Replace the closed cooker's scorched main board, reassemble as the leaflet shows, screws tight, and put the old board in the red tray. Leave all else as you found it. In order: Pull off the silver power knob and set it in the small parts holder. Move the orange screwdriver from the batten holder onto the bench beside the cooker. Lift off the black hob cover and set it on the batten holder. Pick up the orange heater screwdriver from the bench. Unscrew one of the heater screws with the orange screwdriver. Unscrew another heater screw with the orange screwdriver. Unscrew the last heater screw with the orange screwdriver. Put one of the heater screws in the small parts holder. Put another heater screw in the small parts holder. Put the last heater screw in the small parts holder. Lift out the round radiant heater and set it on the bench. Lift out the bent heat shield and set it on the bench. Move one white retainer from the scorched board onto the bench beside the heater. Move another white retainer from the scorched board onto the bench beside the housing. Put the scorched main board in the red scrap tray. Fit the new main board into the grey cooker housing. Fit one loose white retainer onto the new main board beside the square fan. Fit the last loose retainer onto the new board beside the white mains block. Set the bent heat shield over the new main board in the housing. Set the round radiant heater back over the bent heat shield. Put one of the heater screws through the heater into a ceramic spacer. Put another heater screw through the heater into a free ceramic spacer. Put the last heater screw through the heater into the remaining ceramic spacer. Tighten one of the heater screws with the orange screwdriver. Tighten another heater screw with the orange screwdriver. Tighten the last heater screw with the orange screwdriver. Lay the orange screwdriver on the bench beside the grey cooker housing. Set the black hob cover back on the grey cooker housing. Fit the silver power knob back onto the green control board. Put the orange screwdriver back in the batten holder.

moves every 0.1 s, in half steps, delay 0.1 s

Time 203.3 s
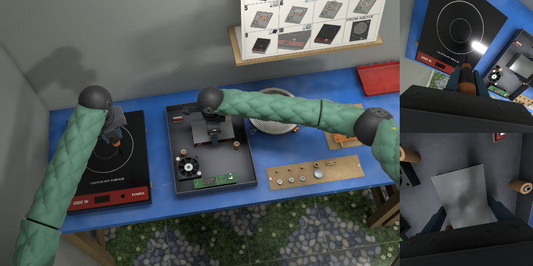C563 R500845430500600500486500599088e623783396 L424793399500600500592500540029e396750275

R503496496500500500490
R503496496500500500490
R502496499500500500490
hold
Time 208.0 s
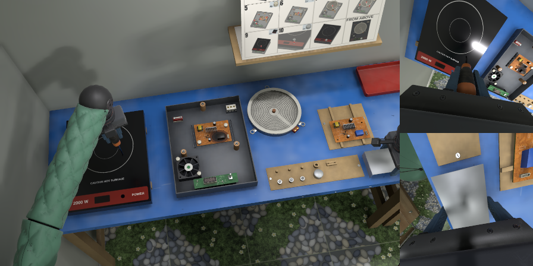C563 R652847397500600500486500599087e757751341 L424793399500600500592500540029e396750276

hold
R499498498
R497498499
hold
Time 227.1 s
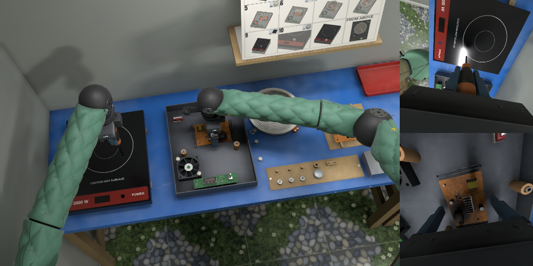C563 R500846430501600500486500599106e623783396 L424793399500600500486500599029e396753276

R501510497
hold
hold
R502496499500500500460
R504496498500500500460
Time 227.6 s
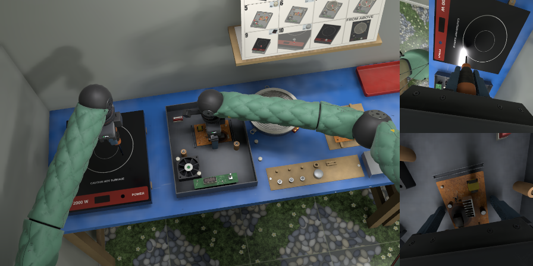C563 R500849430501600500485500599106e622784395 L424793399500600500486500599029e396753276

R504496498501500502460
R502498499501500502460
R502498499500500500490
R502498499500500500490
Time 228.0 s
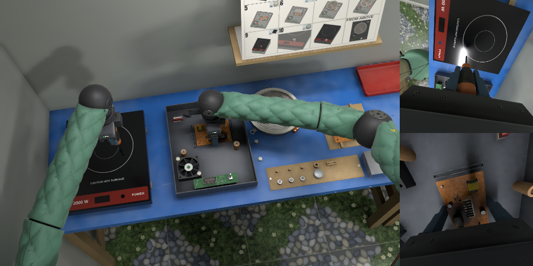C563 R500849430500600500486500599087e623785395 L424793399500600500486500599029e396753276

R502498499500500500490
hold
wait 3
R503464496
R505434497e492484506
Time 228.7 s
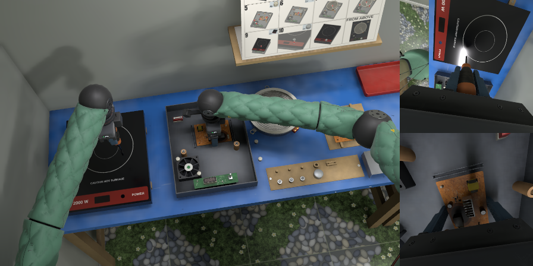C563 R500849430501600500485500599087e622784395 L424793399500600500486500599029e397753276

R527426500
R557448502
R589468507
R605488508
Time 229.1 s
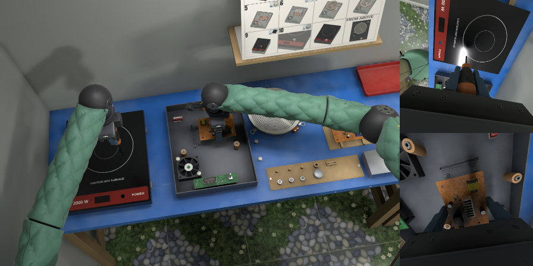C563 R506837430501600500485500599087e629781398 L424793399500600500486500599029e397753276

R611498507
R613498506
R615496505
R615496505e592504487
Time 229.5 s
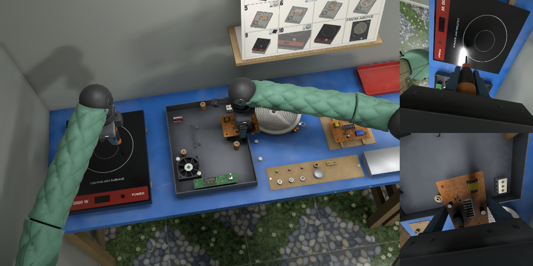C563 R528836432500600500485500599087e650780399 L424793399500600500486500599029e396753276

R613498506
R614498507
R615496509
R614498507
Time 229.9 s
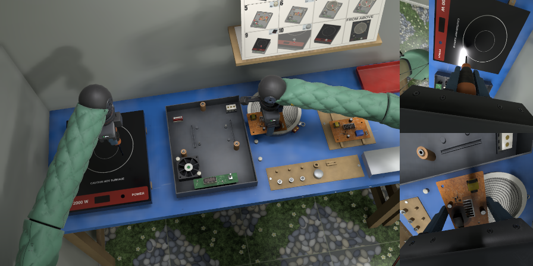C563 R551836433501600500485500599087e673780395 L424793399500600500486500599029e396753276

R613498506
R613496506
R615496505
R613498506
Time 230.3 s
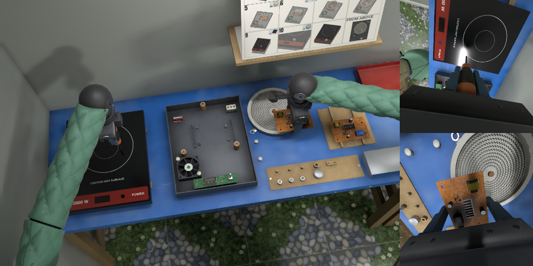C563 R575836435501600500485500599087e693776389 L424793399500600500486500599029e396753276

R614498507
R613498506
R615496507
R613496506
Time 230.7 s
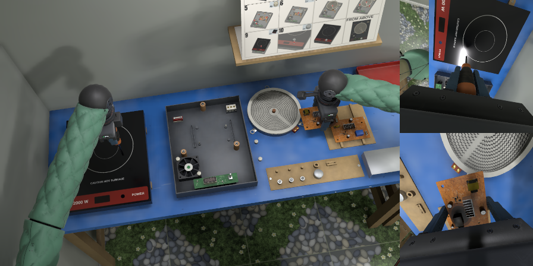C563 R599836437501600500485500599087e712771381 L424793399500600500486500599029e396753276

R614496507
R614498507
R613498506
R613498506
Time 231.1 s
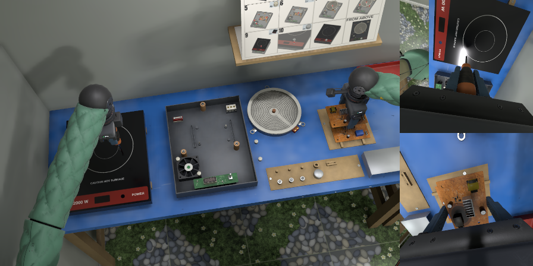C563 R622836438501600500485500599087e729765371 L424793399500600500486500599029e396753276

R609498508
R606498511
R596498525
R579496545
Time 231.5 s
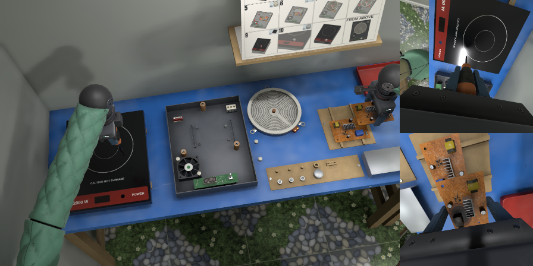C563 R645836440501600500485500599087e742758361 L424792399500600500486500599029e396753276

R559496569
R544498587
R535498601
R530498604
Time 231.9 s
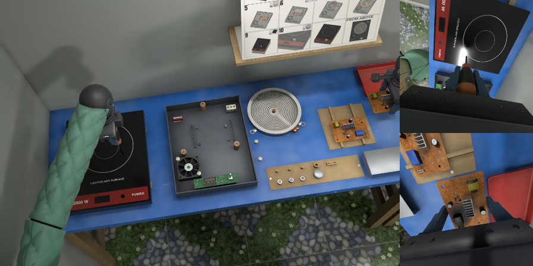C563 R659836454500600500485500599087e742757361 L424792399500600500486500599029e397753276

R528496605
R526496601
R523494585
R516494562
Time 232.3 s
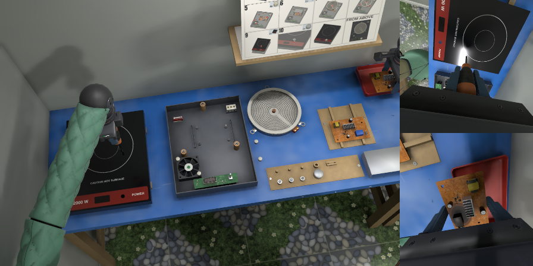C563 R665836476500600499486501599087e732760370 L425793399500600500486500599029e396753276

R507496532
hold
hold
hold
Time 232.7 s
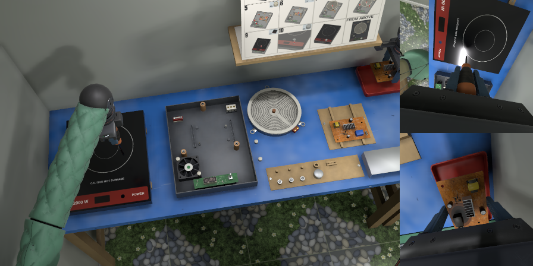C563 R667836485501600500485500599087e727761374 L425793399500600500486500599029e396753276

hold
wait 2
R499496498
R499496498
hold
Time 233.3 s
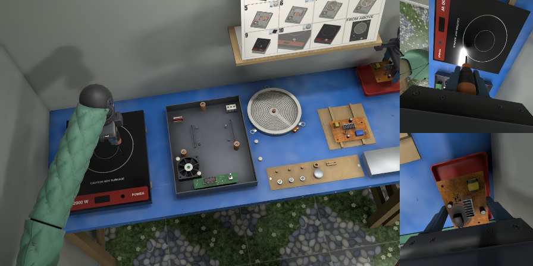C563 R667836485501600500485500599087e727761374 L424793399500600500486500599029e396753276

hold
R497520499
R495544498
R496552497
R499544498
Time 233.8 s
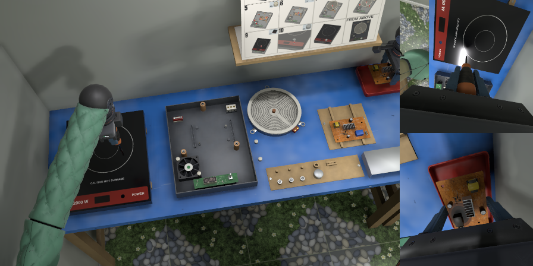C563 R667841485501600500486500599087e726763375 L424792399500600500486500599029e396753276

R501536497
R501524497
R501510497
hold
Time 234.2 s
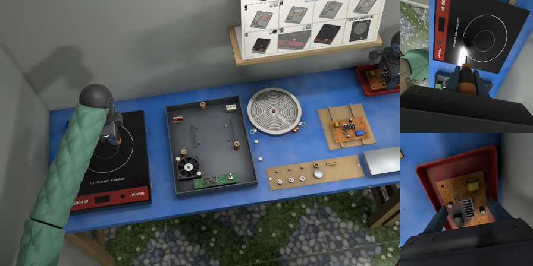C563 R667850485501600500486500599087e724766375 L424793399500600500486500599029e396753276

hold
R499496498500500500510
R499496498500500500509
hold
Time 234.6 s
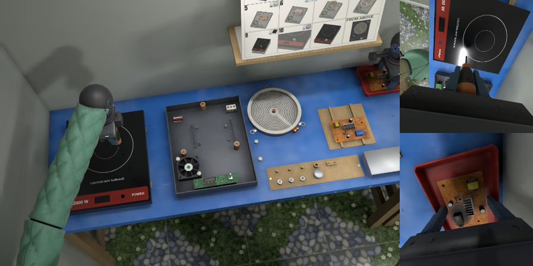C563 R666850485501600500486500599097e724766375 L424793399500600500486500599029e396753276

hold
R501492497
R501466497e492488511
R499438494501500502510
R496428479
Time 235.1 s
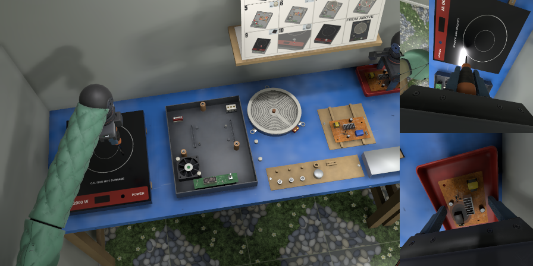C563 R666848485501600500485500599096e725765375 L424793399500600500486500599029e396753276

R492442457
R485462431
R479484410
R477494397
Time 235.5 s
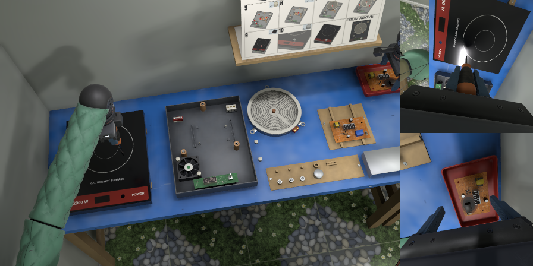C563 R665836477500600501485499599106e732759370 L424792399500600500486500599029e396753276

R474498392
R473498393
R467500396
R456498408
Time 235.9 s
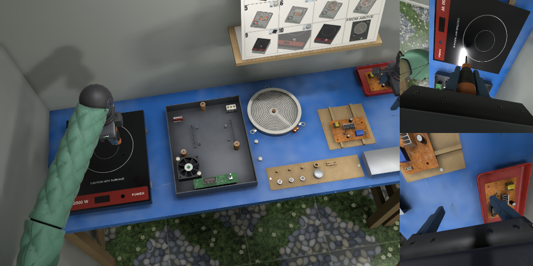C563 R659836455500600501485499599106e742757361 L424792399500600500486500599029e396753276

R444500421
R426500439
R410502451
R401500458e449530546
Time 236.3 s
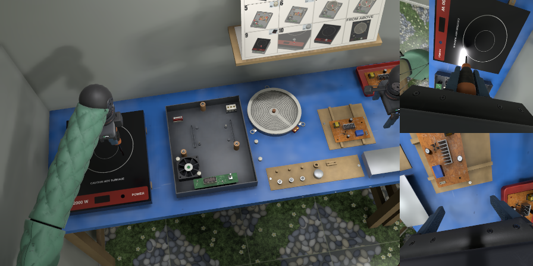C563 R648836439500600501486499599106e744757358 L424792399500600500486500599029e397753276

R402500462
R420496471500502500500
R442498478
R469498487
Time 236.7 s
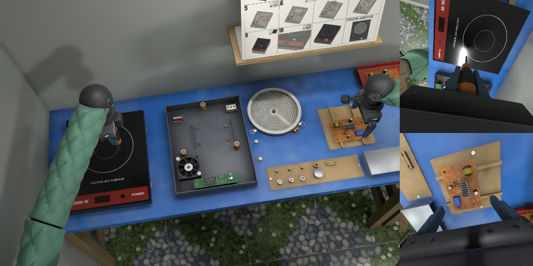C563 R629836431500600500486500599106e736763365 L424793399500600500486500599029e397753276

hold
hold
hold
hold
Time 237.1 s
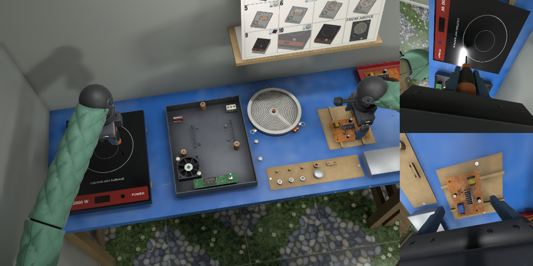C563 R624836430500600500486500599106e733764367 L424793399500600500486500599029e397753276

hold
R500520500
R500542500500498500500
R500550500
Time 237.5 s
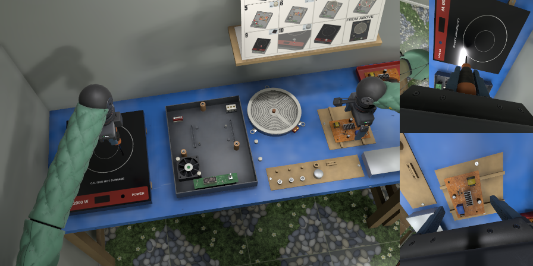C563 R624839430500600500486500599106e733765367 L424793399500600500486500599029e397753276

R503540501
R504534498
R503526496
R501512497
